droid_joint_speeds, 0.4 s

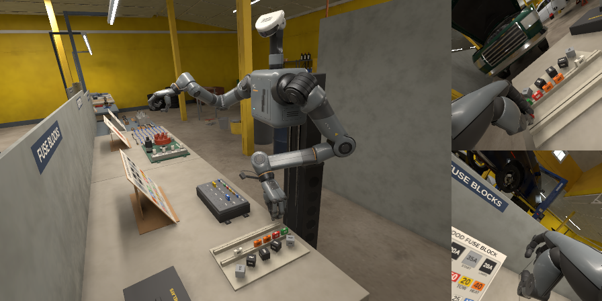R joints 24 61 -16 129 29 -72 51, 603 -247 434, 40 1 -92, 92 0 40, 13, tips 17 26 108, 26 67 109, 6 44 75, -13 41 67. L joints -41 15 -27 124 -41 -101 117, 225 324 70, -1 10 -99, 15 -98 -10, 0, tips 16 -40 123, 24 -54 125, 6 -55 124, -13 -40 63. Torso joints 802. Base. Camera 587 1027 626, -24 -91 -33, -96 28 -6

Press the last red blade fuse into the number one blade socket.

[0.00, 0.00, 0.00, -0.01, 0.01, 0.00, 0.00, 0.86, 0.000, 0.000, 0.000, 0.000, 0.000, 0.000, 0.000, 0.000, 0.000, 0.000, 0.000, 0.000, -0.14, 0.44, -0.31, 0.44, -0.14, 0.19, -0.42, 1.00, 0.001, 0.000, 0.002, 0.000, 0.000, 0.000, 0.000, 0.003, -0.001, 0.000, -0.001, -0.008, -0.002, 0.000, 0.000, 0.000]
